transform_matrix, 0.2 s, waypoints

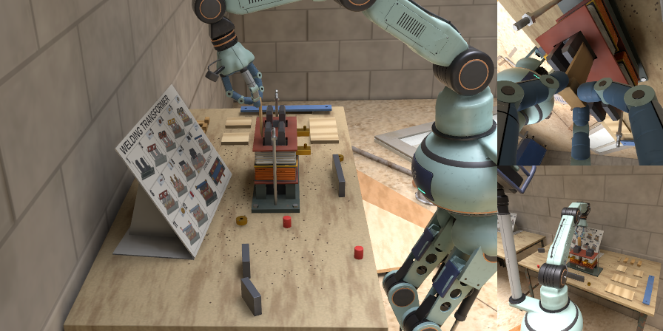R 532 55 261, -37 5 -93, 27 -95 -16, 18, tips 0 -21 147, 4 3 140, -20 13 147. Base. Camera 688 1558 802, -8 -90 -43, -99 11 -4
matrix: 0.889 0.274 -0.367 0.532 0.311 -0.949 0.046 0.055 -0.336 -0.155 -0.929 0.261; gripper: 0.018; thumb: 0.000 -0.021 0.147; index: 0.004 0.003 0.140; middle: -0.020 0.013 0.147
base: 0.000 0.000 0.000

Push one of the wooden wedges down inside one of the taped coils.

matrix: 0.884 0.283 -0.372 0.529 0.321 -0.946 0.044 0.057 -0.340 -0.158 -0.927 0.247; gripper: 0.003; thumb: 0.000 -0.007 0.141; index: 0.005 0.003 0.140; middle: -0.007 -0.005 0.138
